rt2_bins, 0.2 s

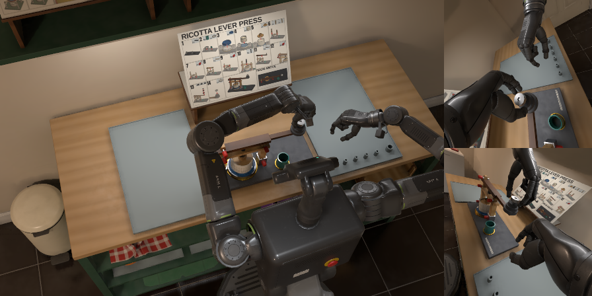R 352 -327 180, 1 37 -93, 76 60 25, 15, tips 15 26 124, 15 69 125, 7 43 74, -10 41 66, -22 39 60. L 418 -197 241, 0 5 -100, -31 95 5, 38, tips 15 -20 125, 24 -73 125, 6 -73 126, -10 -40 63, -22 -40 57. Base. Camera -410 425 1708, 48 -19 -86, -35 -94 1

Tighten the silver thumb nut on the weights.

0 128 128 128 128 128 128 215 128 128 128 128 128 128 128 128 128 128 128 128 128 128 128 128 128 128 128 126 192 155 128 128 128 128 129 128 128 128 128 128 128 129 128 128 129 128 128 128
